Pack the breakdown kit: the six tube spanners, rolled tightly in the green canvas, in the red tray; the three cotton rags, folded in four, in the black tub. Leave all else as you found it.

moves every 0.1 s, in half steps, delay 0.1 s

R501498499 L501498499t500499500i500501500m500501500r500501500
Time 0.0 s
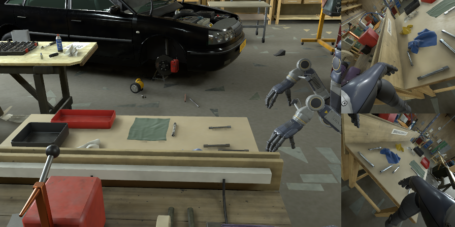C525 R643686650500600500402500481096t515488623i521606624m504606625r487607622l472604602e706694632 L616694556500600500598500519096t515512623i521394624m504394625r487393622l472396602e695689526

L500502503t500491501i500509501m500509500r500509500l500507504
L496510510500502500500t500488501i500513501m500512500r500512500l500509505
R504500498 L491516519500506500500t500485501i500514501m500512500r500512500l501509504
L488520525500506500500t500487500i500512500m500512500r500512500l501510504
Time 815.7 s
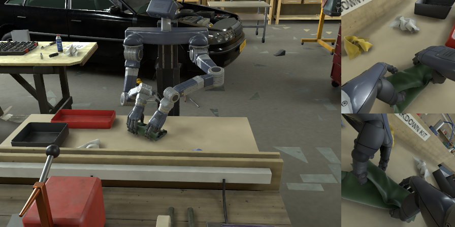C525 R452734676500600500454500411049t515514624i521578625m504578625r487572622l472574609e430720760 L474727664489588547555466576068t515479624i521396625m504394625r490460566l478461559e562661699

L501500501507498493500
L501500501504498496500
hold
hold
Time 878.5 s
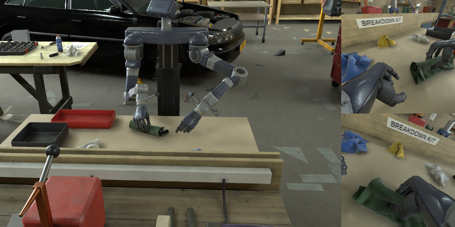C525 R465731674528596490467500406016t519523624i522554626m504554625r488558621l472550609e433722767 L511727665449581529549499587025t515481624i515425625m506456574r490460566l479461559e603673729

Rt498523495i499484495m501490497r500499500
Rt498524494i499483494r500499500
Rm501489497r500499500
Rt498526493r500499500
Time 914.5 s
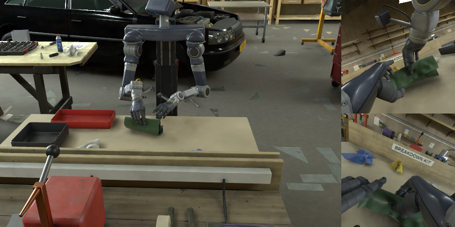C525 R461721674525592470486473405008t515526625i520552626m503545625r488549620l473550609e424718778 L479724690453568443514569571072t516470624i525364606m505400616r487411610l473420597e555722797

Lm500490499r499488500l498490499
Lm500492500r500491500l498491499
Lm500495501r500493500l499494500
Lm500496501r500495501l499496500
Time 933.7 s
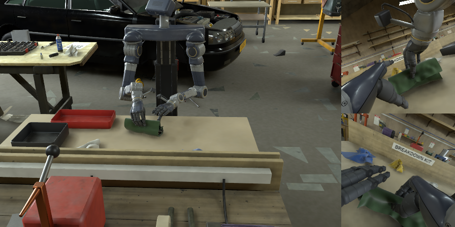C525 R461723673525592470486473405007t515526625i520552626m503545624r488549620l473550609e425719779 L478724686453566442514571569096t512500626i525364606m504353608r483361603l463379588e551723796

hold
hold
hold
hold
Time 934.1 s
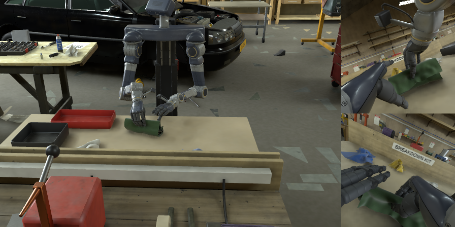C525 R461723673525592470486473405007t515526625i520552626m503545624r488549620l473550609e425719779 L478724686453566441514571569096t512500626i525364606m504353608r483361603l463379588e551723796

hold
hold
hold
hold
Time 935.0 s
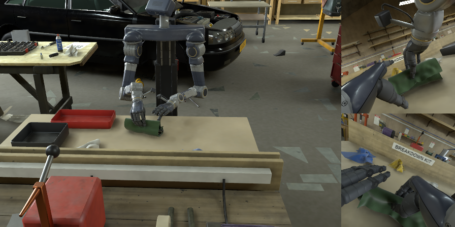C525 R461723673525592470486473405007t515526625i520552626m503545624r488549620l473550609e425719779 L478724686453566441514571569096t512500626i525364606m504353608r483361603l463379588e551723796

hold
hold
hold
hold
hold
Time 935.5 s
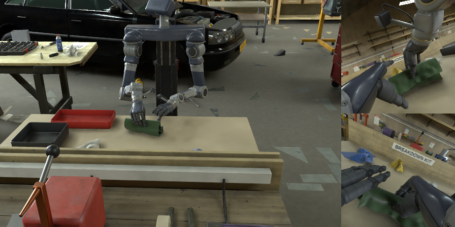C525 R461723673525592470486473405007t515526625i520552626m503545624r488549620l473550609e425719779 L478724686453566441514571569096t512500626i525364606m504353608r483361603l463379588e551723796

hold
hold
hold
hold
hold
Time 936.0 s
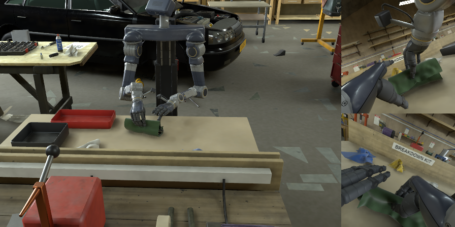C525 R461723673525592470486473405007t515526625i520552626m503545624r488549620l473550609e425719779 L478724686453566441514571569096t512500626i525364606m504353608r483361603l463379588e551723796

hold
hold
hold
hold
hold
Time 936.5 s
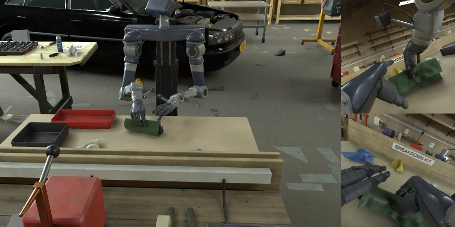C525 R461723673525592470486473405007t515526625i520552626m503545624r488549620l473550609e425719779 L478724686453566441514571569096t512500626i525364606m504353608r483361603l463379588e551723796

hold
hold
hold
hold
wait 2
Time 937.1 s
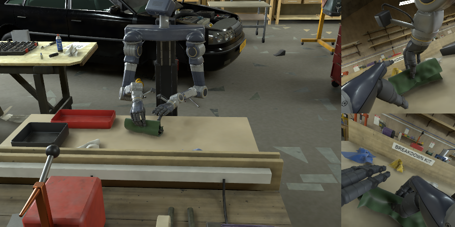C525 R461723673525592470486473405007t515526625i520552626m503545624r488549620l473550609e425719779 L478724686453566441514571569096t512500626i525364606m504353608r483361603l463379588e551723796

hold
hold
hold
hold
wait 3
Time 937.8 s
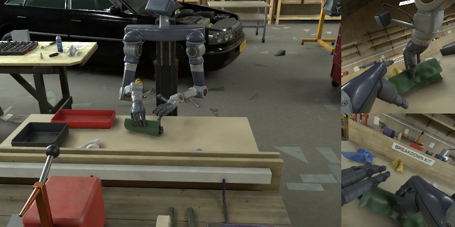C525 R461723673525592470486473405007t515526625i520552626m503545624r488549620l473550609e425719779 L478724686453566441514571569096t512500626i525364606m504353608r483361603l463379588e551723796

hold
hold
hold
hold
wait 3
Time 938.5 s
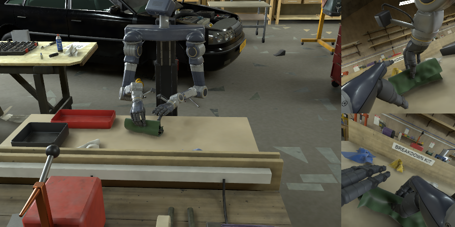C525 R461723673525592470486473405007t515526625i520552626m503545624r488549620l473550609e425719779 L478724686453566441514571569096t512500626i525364606m504353608r483361603l463379588e551723796

hold
Lt499503498
Lt500497500
Lt502481502
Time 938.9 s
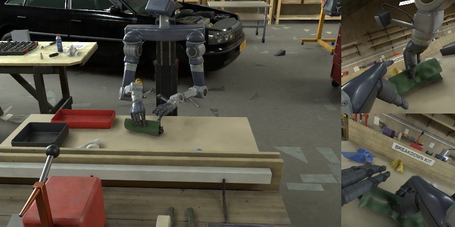C525 R461723673525592470486473405007t515526625i520552626m503545624r488549620l473550609e425719779 L478724686453566441514571569096t511501625i525364606m504353608r483361603l463379588e551723796

Lt502483503
hold
Lt501495500
L502498504t501496500
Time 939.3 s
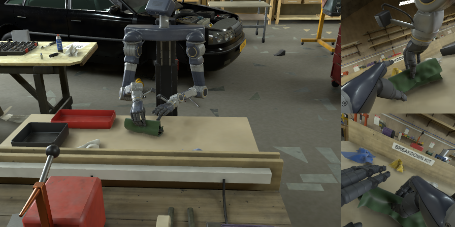C525 R461723673525592470486473405007t515526625i520552626m503545625r488549620l473550609e425719779 L478724686453566441514571569096t513484628i525364606m504353608r483361603l463379588e551723796

hold
Lt500499500
Lt500501500
Lt500502500
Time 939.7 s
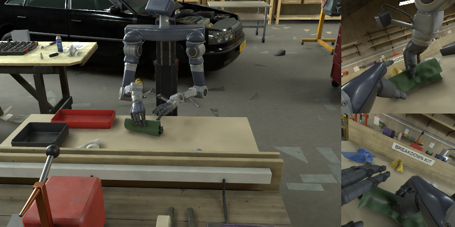C525 R461723673525592470486473405007t515526625i520552626m503545625r488549620l473550609e425719779 L478724686453566441514571569096t514483628i525364606m504353608r483361603l463379588e551723796

Lt500502500
hold
hold
hold
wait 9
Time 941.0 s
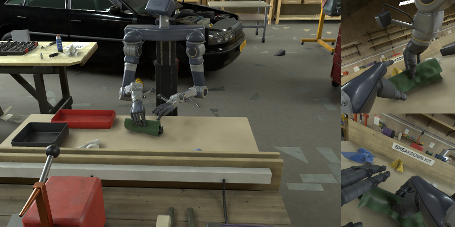C525 R461723673525592470486473405007t515526625i520552626m503545625r488549620l473550609e425719779 L478724686453566441514571569096t514484628i525364606m504353608r483361603l463379588e551723796

hold
hold
hold
hold
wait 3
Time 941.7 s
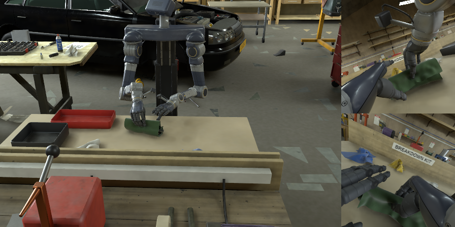C525 R461723673525592470486473405007t515526625i520552626m503545625r488549620l473550609e425719779 L478724686453566441514571569096t514484628i525364606m504353608r483361603l463379588e551723796

hold
hold
hold
hold
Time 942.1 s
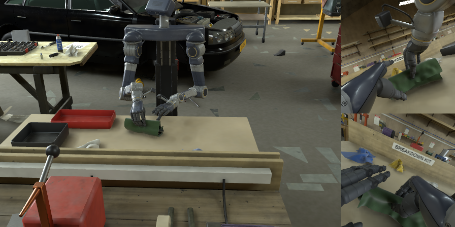C525 R461723673525592470486473405007t515526625i520552626m503545625r488549620l473550609e425719779 L478724686453566441514571569096t514484628i525364606m504353608r483361603l463379588e551723796

hold
hold
hold
hold
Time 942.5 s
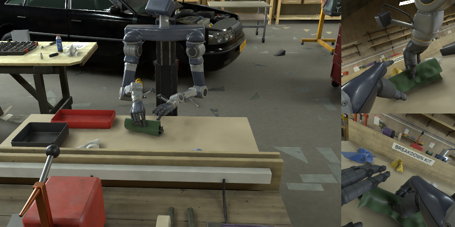C525 R461723673525592470486473405007t515526625i520552626m503545625r488549620l473550609e425719779 L478724686453566441514571569096t514484628i525364606m504353608r483361603l463379588e551723796

hold
hold
hold
hold
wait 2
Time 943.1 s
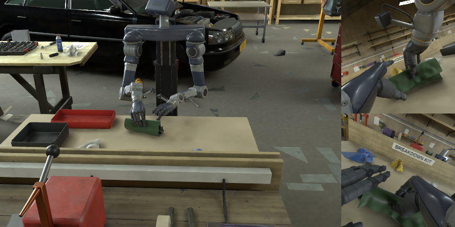C525 R461723673525592470486473405007t515526625i520552626m503545625r488549620l473550609e425719779 L478724686453566441514571569096t514484628i525364606m504353608r483361603l463379588e551723796

hold
hold
hold
hold
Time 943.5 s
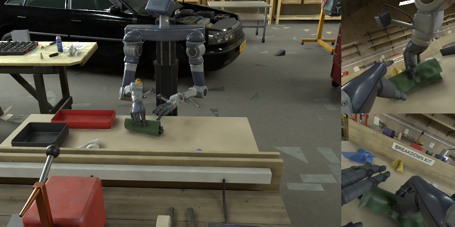C525 R461723673525592470486473405007t515526625i520552626m503545625r488549620l473550609e425719779 L478724686453566441514571569096t514484628i525364606m504353608r483361603l463379588e551723796

hold
hold
hold
hold
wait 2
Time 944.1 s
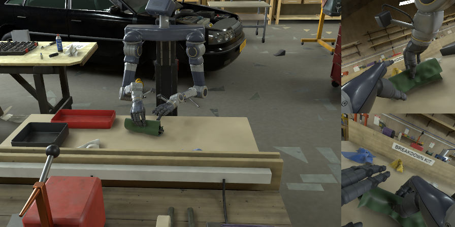C525 R461723673525592470486473405007t515526625i520552626m503545625r488549620l473550609e425719779 L478724686453566441514571569096t514484628i525364606m504353608r483361603l463379588e551723796

hold
hold
hold
hold
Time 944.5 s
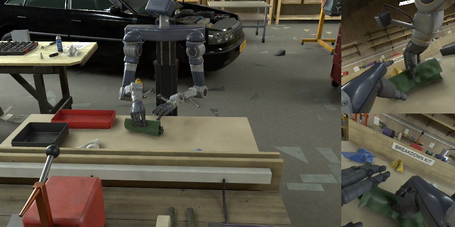C525 R461723673525592470486473405007t515526625i520552626m503545625r488549620l473550609e425719779 L478724686453566441514571569096t514484628i525364606m504353608r483361603l463379588e551723796

hold
hold
hold
hold
hold
